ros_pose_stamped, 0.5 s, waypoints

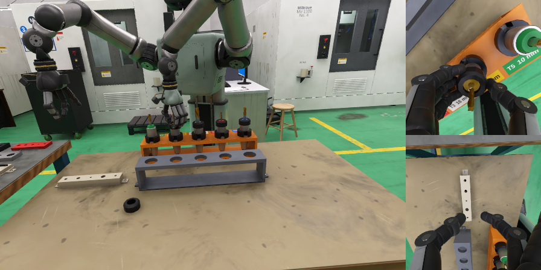R 597 -258 268, 0 1 -100, -87 -49 -1, 23, tips 0 -21 145, 23 103 129, 0 20 147, -23 103 129. L 315 23 169, 0 0 -100, -30 -95 0, 42, tips 0 28 145, 23 -21 145, 0 -32 147, -23 -23 145. Base. Camera 1060 501 450, -85 -39 -36, -40 91 -5
right_pose: {position: {x: 0.5969, y: -0.2578, z: 0.2676}, orientation: {x: -0.864, y: 0.503, z: 0.001, w: 0.005}}
right_gripper: {position: 0.0233}
right_thumb: {thumb_x: 0.0000, thumb_y: -0.0215, thumb_z: 0.1450}
right_index: {index_x: 0.0230, index_y: 0.1027, index_z: 0.1291}
right_middle: {middle_x: 0.0000, middle_y: 0.0195, middle_z: 0.1469}
right_ring: {ring_x: -0.0230, ring_y: 0.1027, ring_z: 0.1291}
left_pose: {position: {x: 0.3152, y: 0.0226, z: 0.1686}, orientation: {x: 0.988, y: -0.152, z: -0.002, w: 0.000}}
left_gripper: {position: 0.0423}
left_thumb: {thumb_x: 0.0000, thumb_y: 0.0282, thumb_z: 0.1446}
left_index: {index_x: 0.0230, index_y: -0.0212, index_z: 0.1449}
left_middle: {middle_x: 0.0000, middle_y: -0.0318, middle_z: 0.1465}
left_ring: {ring_x: -0.0230, ring_y: -0.0232, ring_z: 0.1452}
base: {forward: 0.0000, left: 0.0000, turn_left: 0.000}

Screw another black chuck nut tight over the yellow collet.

right_pose: {position: {x: 0.5970, y: -0.2574, z: 0.2677}, orientation: {x: -0.864, y: 0.504, z: 0.000, w: 0.007}}
right_thumb: {thumb_x: 0.0000, thumb_y: -0.0217, thumb_z: 0.1449}
right_index: {index_x: 0.0230, index_y: 0.1024, index_z: 0.1294}
right_middle: {middle_x: 0.0000, middle_y: 0.0196, middle_z: 0.1469}
right_ring: {ring_x: -0.0230, ring_y: 0.1018, ring_z: 0.1297}
left_pose: {position: {x: 0.3126, y: 0.0236, z: 0.1686}, orientation: {x: 0.748, y: -0.663, z: 0.001, w: -0.001}}
left_gripper: {position: 0.0274}
left_thumb: {thumb_x: 0.0000, thumb_y: 0.0073, thumb_z: 0.1378}
left_index: {index_x: 0.0230, index_y: -0.0172, index_z: 0.1440}
left_middle: {middle_x: 0.0000, middle_y: -0.0114, middle_z: 0.1420}
left_ring: {ring_x: -0.0230, ring_y: -0.0142, ring_z: 0.1434}
base: {forward: 0.0004, left: -0.0003, turn_left: -0.001}
